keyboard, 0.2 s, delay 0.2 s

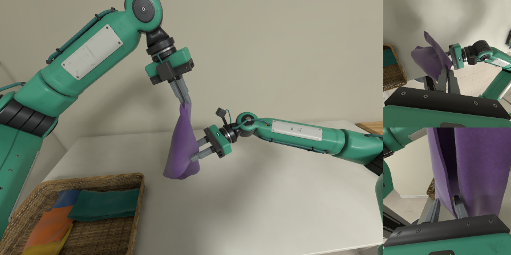R 2 353 331, -88 38 -27, -30 -1 95, 34. L -19 172 370, 38 93 -4, 91 -38 -17, 5. Base. Head -5 36. Camera 645, 0 59 81, 100 0 0

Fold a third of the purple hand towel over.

L> x5
